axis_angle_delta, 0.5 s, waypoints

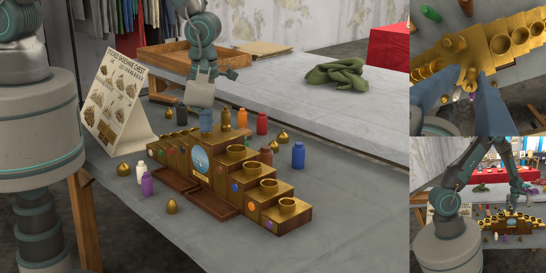R 428 -352 903, 0 1 -100, -44 -90 -1, 36. Base. Camera -52 -1373 1340, 39 84 -38, 90 -43 -3

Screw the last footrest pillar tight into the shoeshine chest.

position: 1.3 -0.2 0.3; rotation: 0.00 0.00 1.00 56.1
base: 0.0 0.0 0.0
